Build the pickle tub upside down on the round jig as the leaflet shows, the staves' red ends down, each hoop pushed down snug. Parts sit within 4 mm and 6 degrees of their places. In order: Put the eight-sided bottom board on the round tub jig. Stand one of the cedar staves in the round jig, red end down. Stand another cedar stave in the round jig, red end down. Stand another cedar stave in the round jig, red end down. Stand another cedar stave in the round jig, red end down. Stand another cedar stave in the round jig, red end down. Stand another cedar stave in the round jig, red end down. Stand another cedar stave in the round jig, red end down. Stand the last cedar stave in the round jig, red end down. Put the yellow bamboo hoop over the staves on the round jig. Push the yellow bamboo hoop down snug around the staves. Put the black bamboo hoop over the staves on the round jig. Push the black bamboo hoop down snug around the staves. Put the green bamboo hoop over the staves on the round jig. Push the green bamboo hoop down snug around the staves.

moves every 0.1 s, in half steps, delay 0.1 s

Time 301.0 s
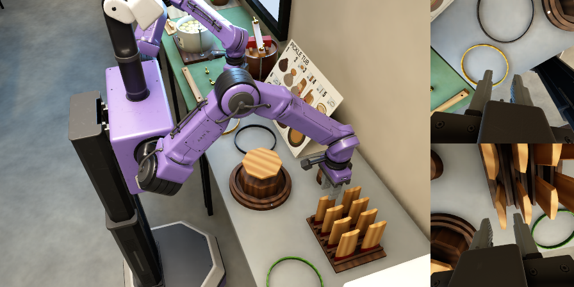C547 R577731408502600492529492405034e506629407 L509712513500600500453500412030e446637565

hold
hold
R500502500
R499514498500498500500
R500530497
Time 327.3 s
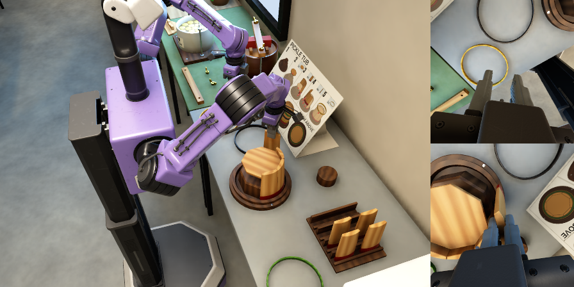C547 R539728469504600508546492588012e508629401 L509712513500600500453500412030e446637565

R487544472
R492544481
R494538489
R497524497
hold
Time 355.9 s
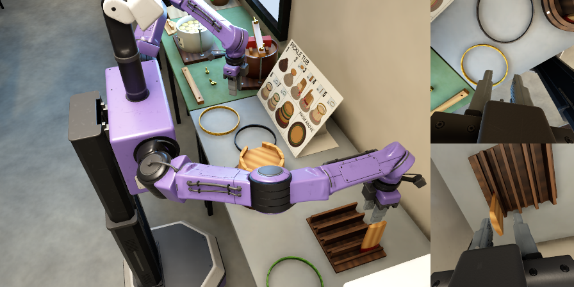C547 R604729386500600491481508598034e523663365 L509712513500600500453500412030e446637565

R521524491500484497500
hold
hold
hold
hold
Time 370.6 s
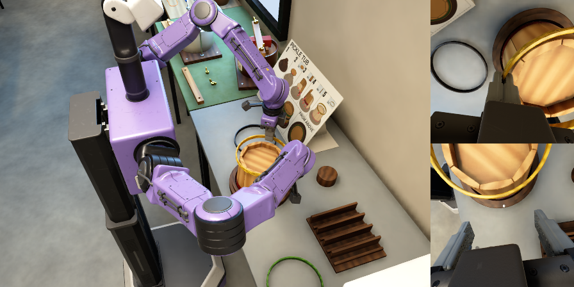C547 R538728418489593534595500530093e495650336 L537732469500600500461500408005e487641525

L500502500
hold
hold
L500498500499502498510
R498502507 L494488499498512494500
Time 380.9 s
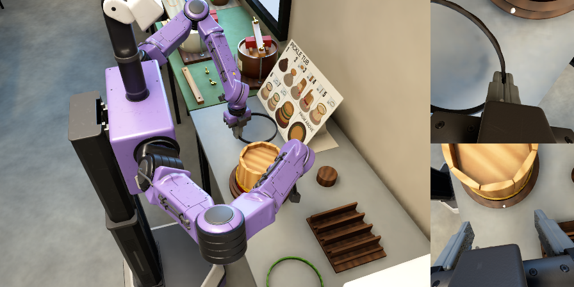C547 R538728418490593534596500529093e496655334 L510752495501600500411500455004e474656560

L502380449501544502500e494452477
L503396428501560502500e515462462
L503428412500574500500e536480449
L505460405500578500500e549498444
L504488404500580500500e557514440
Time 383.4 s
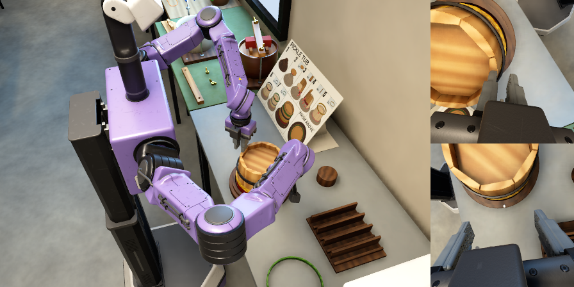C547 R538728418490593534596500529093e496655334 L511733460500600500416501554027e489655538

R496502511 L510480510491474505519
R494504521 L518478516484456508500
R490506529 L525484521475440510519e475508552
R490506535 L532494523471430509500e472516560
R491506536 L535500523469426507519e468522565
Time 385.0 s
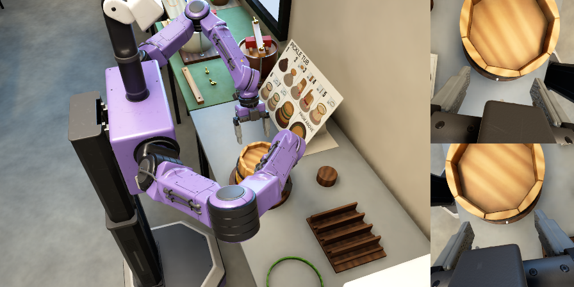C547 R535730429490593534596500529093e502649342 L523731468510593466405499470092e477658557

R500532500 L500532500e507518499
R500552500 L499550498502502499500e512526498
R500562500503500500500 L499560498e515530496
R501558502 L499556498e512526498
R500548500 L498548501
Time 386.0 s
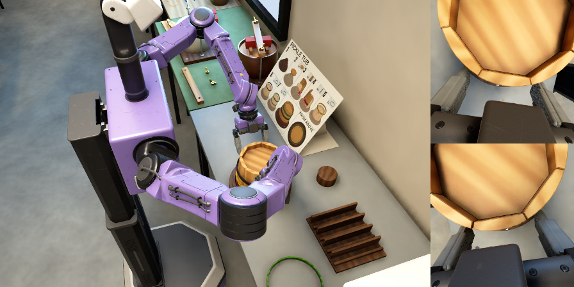C547 R534746430490593535596499529093e507654345 L523745467511593466404501471093e481665556

R503512500
L500514500501500502500
hold
hold
hold
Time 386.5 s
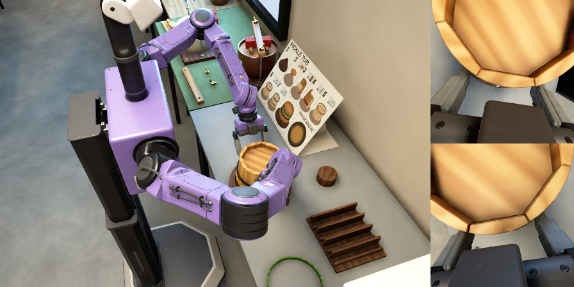C547 R534748430490593535596499529093e508655345 L523747468512593465404501471093e481666556

L502510499
L502512499
R502502499 L502514499
L502516499
hold
hold
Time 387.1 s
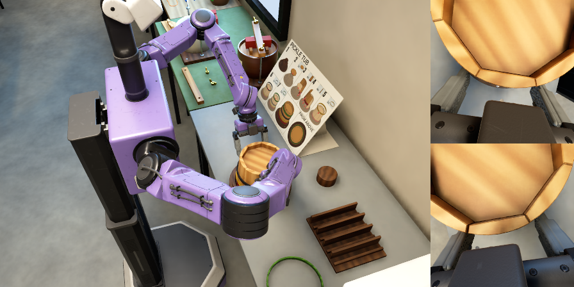C547 R534749430490593535596500529093e508655346 L523748468511593465404501471093e481667556

hold
hold
R503502500
R504502499
hold
hold
R503502500
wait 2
R507490489497498500500 L498498507
R511478475497494500490 L494484518
R522474445493486498500 L488468539e466488534
R529480416488476495485 L482452559e447486549
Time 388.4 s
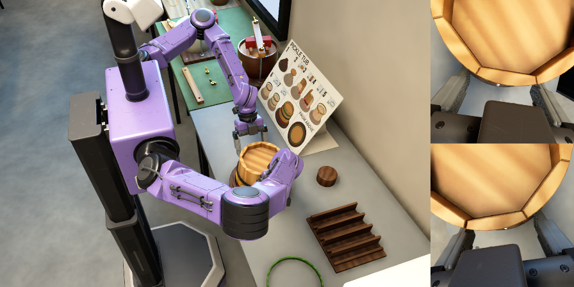C547 R536747428489593534595500530083e507654345 L523748469511593466404501471092e480666557

R541496386482462491500 L476446574e430488560
R548514367478454489485 L476442574
R557526355476448486500 L484436550
R560532349474446485486e474536465 L496430517
R561532348476446481500e472540466 L505442488
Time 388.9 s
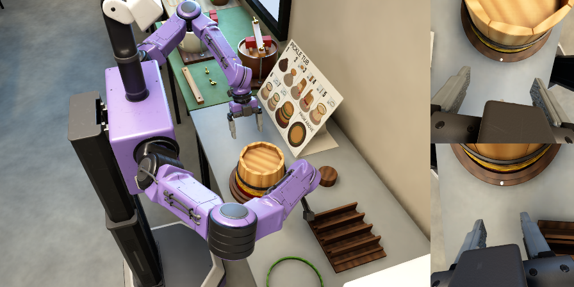C547 R544747405488597520584499554053e501658336 L518736482511593466404501471092e467663568

R558534351478448482492e469540466 L508460472
R552542369482454481500 L505480475
R544550396484462484500 L504492486
R528552433490476488500
R515546464492486494500
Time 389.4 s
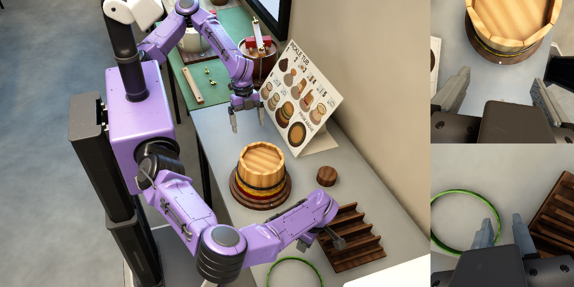C547 R556755376497600504559499581031e495667330 L519728479511594466404501471092e468658566

R507530486
R503516495499498498500
hold
hold
hold
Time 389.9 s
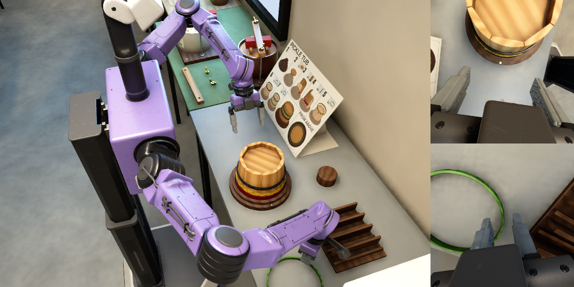C547 R558761371499600500554500584031e496668330 L519728479511593466404500471092e468658566

hold
hold
R498500501
R497498503
hold
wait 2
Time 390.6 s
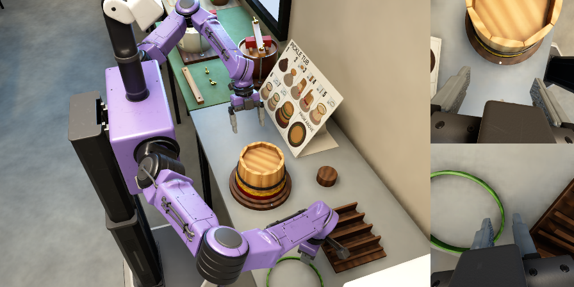C547 R558761372500600500554500584031e496668330 L519728479511593466404500471092e468658566

R500512500
R499526498
R499538498
R498542501
R498540501499500498500
R498536501
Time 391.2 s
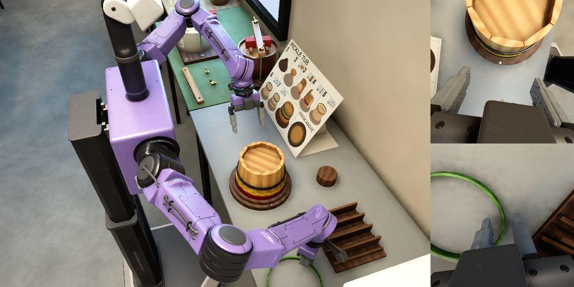C547 R558766372500600500554500584031e498668331 L519728479511593466404500471092e468658566

hold
R500510500
hold
hold
hold
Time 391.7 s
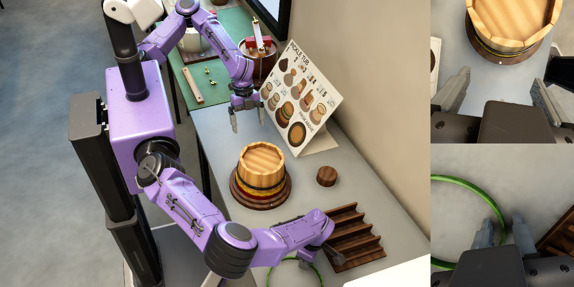C547 R558771372500600500554500584031e500669333 L519728479511593466404500471092e468658566

R498500501500500500469
hold
hold
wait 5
R500482500
R500458500
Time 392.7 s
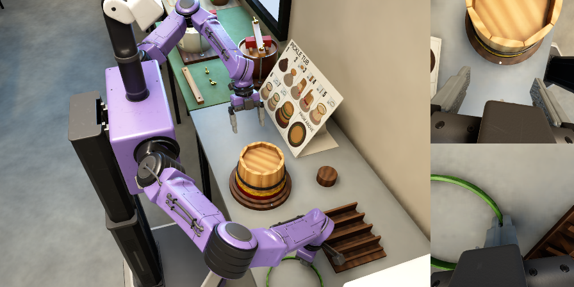C547 R558771372500600500554500584004e500669333 L519728479511593466404500471092e468658566

R498424510500508500500e472496482
R495400525500516500500
R489386556500538500500
R485384585498556501500
R481388609500574503500
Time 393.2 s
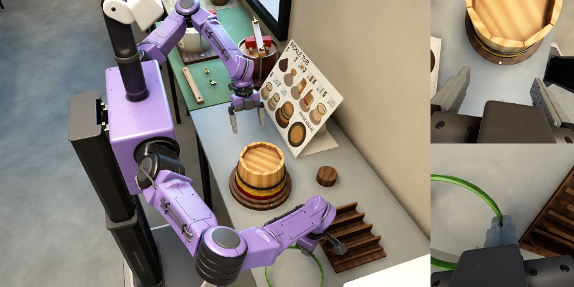C547 R557755375501600500562499579004e495667330 L519728479511593466404500471092e468658566

R478394622500580503500
R477402626501584502500e532404570
R475410624501586502500e528404581
R475430624501586502500e528410591
R475450627501586502500e528416604
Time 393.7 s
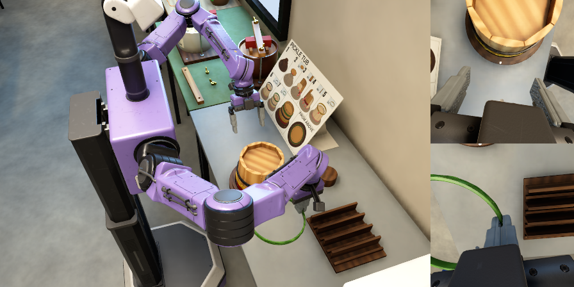C547 R553733400500600500595500532004e500648342 L519728479511593466404500471092e468658566

R476474628501586502500e530428612
R478492627500584500500e528440619
R479504619500578500500e525454615
R480506605502570499500
R484506581503554500500
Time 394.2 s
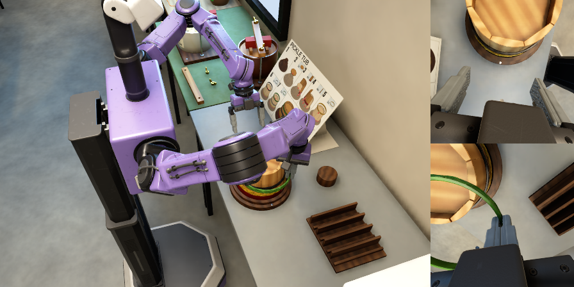C547 R548727426500600499596499471004e506632365 L519728479511593466404500471092e468658566

R489504556503538500500
R494504531501522502500
hold
hold
hold
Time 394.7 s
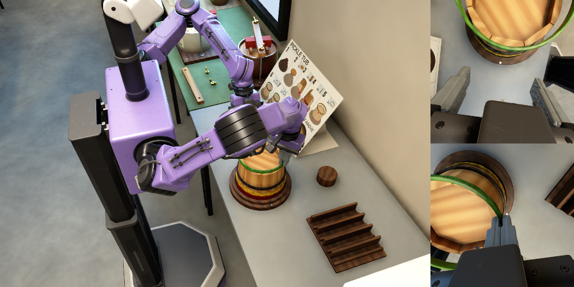C547 R546728438500600500584500446004e507629377 L519728479511593466404500471092e468658566

R498510501
R498520501
R498528501
R501528502
hold
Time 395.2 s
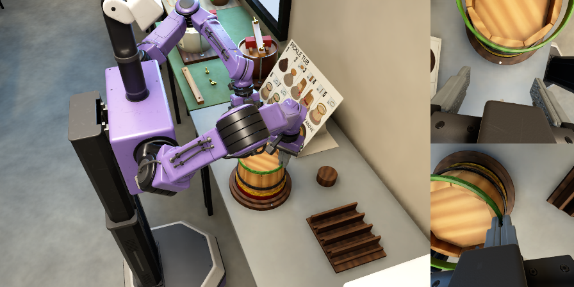C547 R545731438500600500584500446004e509630379 L519728479511593466404500471092e468658566

R500508500502500499514
hold
hold
hold
R499498498500498500510
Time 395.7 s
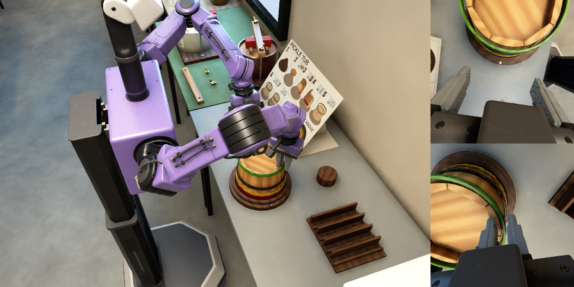C547 R546733438500600500584500446018e509630379 L519728479511593466404500471092e468658566

R496490495503488497500 L502500496
R491480492509474495519 L504502489
R483478486516456492500 L506504479
R477484478524440491519e485530393 L507504471
R471494474529430491500 L509506464
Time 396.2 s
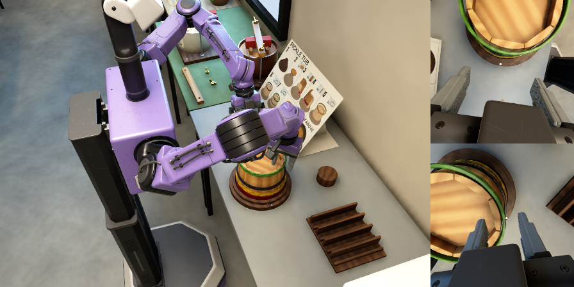C547 R544730437502600505590500457047e507630373 L520728478511593466404500471092e469658565

R468500474532426495519 L512506464e528502477
R467504476532426497500 L510508465
R467504478531428500508 L510506468
R470504483525440502500 L508504475
R476502486518456503500 L506502482
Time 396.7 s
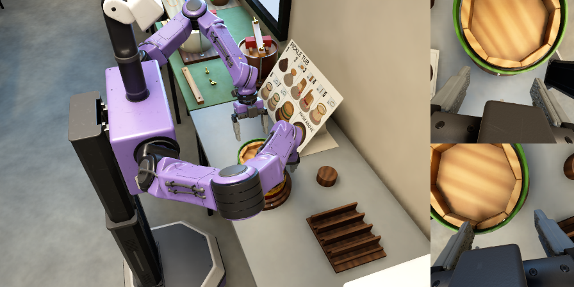C547 R538730431497596528600500509093e504644348 L522730470511594466404500471092e475658559

R485500491510474502500 L504502489
hold
hold
hold
hold
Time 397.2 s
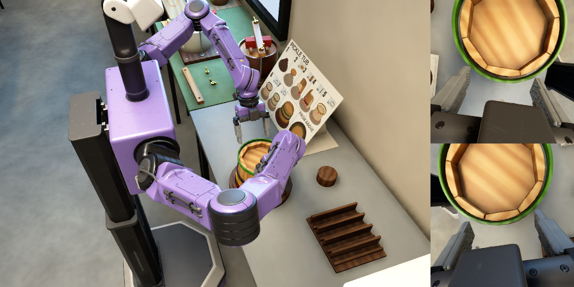C547 R535730430490593534596500530093e502651341 L523730468511593466404500471092e477657557

R500510503 L499508496498498501500
R499520506 L501518494
R499528506 L501526494
R500528503 L500526497
R500530503 L500526500
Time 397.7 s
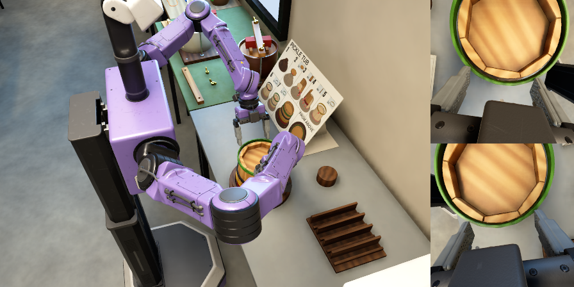C547 R534733430489593534596500530093e504651342 L523732467511593465405500470093e478658557

R500532503 L498528501
R498532501 L500528500e507518499
R498530501 L500526500
R498522501
L498512501
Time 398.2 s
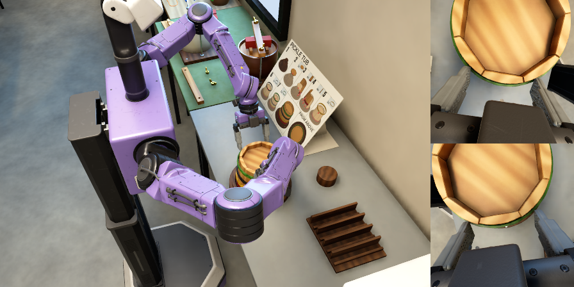C547 R535738430490593535596499529093e505652343 L523738467511593465405500470093e479661556

hold
hold
hold
R499490493e492506491 L498488510
R502472483 L492470519
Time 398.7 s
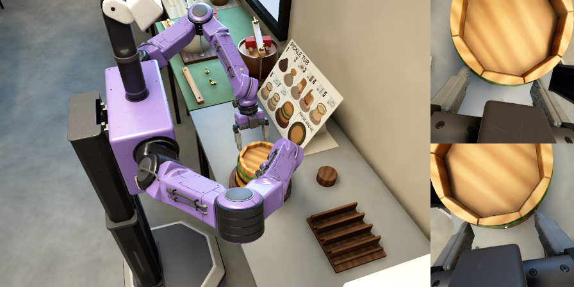C547 R535739430490593535596499529093e505653343 L523738467512593465405501470093e479661556

R504448461 L482446538
R502430439 L468430552
R500424422 L455424565
R498426416 L451426569e416486559
R500440428e444550448 L459440560
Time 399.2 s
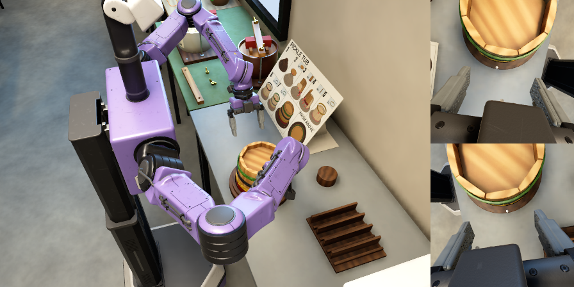C547 R535727419490593535596499529093e496656334 L518726476511593465405500470092e470657564

R500456446e461552462 L470458545
R500476469e482536481 L483478527
R503490485e491512492
Re499502498
hold
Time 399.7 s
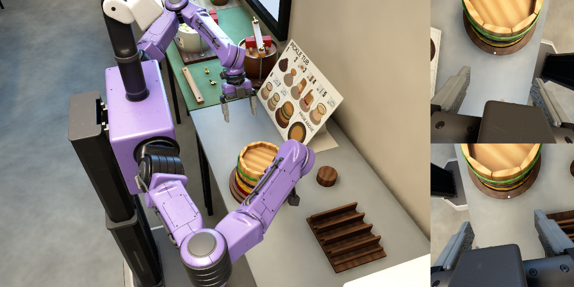C547 R535719410490593535596500529093e488664326 L512719484511593465405500470092e458656571

hold
hold
L500500500
hold
hold
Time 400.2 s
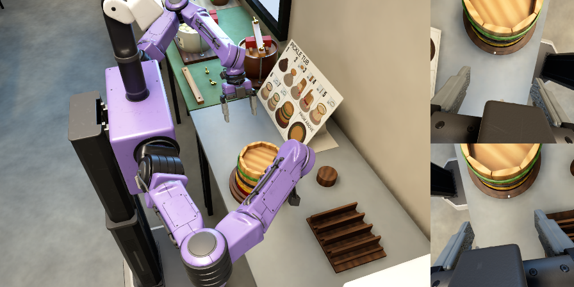C547 R536719410490593534596500529093e488664327 L512719484511593465405500470092e459656571

hold
hold
hold
hold
hold
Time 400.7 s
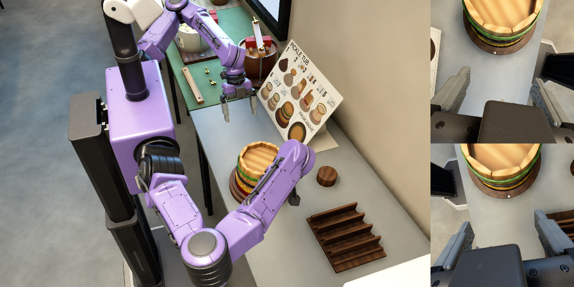C547 R536719410490593534596500529093e488664327 L512719484511593465405500470092e459656571

done
